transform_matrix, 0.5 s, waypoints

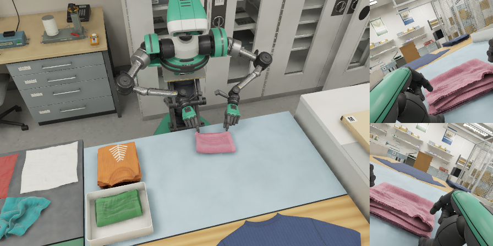R 539 -13 845, 54 26 -80, 84 -8 54, 32, tips 15 15 125, 15 79 125, 6 43 74, -10 40 66, -21 39 60. L 554 147 845, 48 -34 -81, -84 8 -54, 31, tips 15 -15 125, 15 -78 126, 6 -43 75, -10 -40 66, -21 -39 59. Base. Camera 1677 -273 2077, -69 11 -71, 17 99 -1
right matrix: -0.076 0.841 0.536 0.539 0.961 -0.081 0.263 -0.013 0.265 0.535 -0.802 0.845; gripper: 0.032; thumb: 0.015 0.015 0.125; index: 0.015 0.079 0.125; middle: 0.006 0.043 0.074; ring: -0.010 0.040 0.066; little: -0.021 0.039 0.060
left matrix: -0.246 -0.840 0.483 0.554 -0.936 0.077 -0.343 0.147 0.251 -0.536 -0.806 0.845; gripper: 0.031; thumb: 0.015 -0.015 0.125; index: 0.015 -0.078 0.126; middle: 0.006 -0.043 0.075; ring: -0.010 -0.040 0.066; little: -0.021 -0.039 0.059
base: 0.000 0.000 0.000

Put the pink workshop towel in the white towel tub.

right matrix: 0.030 0.972 0.235 0.552 0.956 -0.096 0.277 -0.013 0.292 0.216 -0.932 0.839; gripper: 0.037; thumb: 0.015 0.011 0.125; index: 0.015 0.083 0.125; ring: -0.010 0.040 0.065
left matrix: -0.146 -0.972 0.183 0.568 -0.949 0.085 -0.304 0.147 0.280 -0.218 -0.935 0.838; gripper: 0.038; thumb: 0.015 -0.011 0.125; index: 0.015 -0.082 0.126; little: -0.022 -0.039 0.059
